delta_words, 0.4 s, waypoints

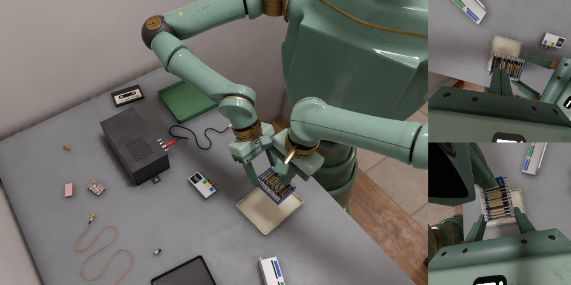R 126 823 478, 36 84 -41, -75 0 -66, 59. L 167 778 438, -9 99 -8, -65 0 76, 0. Base. Camera 947, 0 82 57, 100 0 0

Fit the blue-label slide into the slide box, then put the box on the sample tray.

R right 0 close 14 L down 2 B500500500
